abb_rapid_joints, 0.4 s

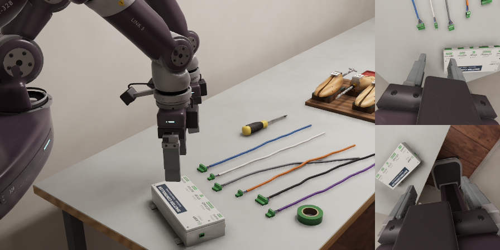R joints -37 30 19 87 0 44 37, 407 75 268, 0 0 -100, 0 -100 0, 94. L joints 34 34 23 95 0 24 -18, 403 420 187, 5 3 -100, 28 -96 -2, 47. Torso joints 824. Camera 534 -815 769, -10 90 -43, 99 10 -4
T_ROB_R: MoveAbsJ [-37.2,29.6,19.4,87.2,0.0,43.8,37.2], vmax, fine, tool0;
T_ROB_R: g_MoveTo 94.0;
T_ROB_L: MoveAbsJ [34.1,34.3,22.9,95.5,0.5,23.5,-18.4], vmax, fine, tool0;
T_ROB_L: g_MoveTo 47.0;
Set_torso [824.3];

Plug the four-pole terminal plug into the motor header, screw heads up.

T_ROB_R: MoveAbsJ [-37.1,29.7,19.3,87.1,0.0,43.9,37.1], vmax, fine, tool0;
T_ROB_L: MoveAbsJ [29.2,45.2,25.0,87.1,-3.8,14.8,6.0], vmax, fine, tool0;
T_ROB_L: g_MoveTo 35.0;
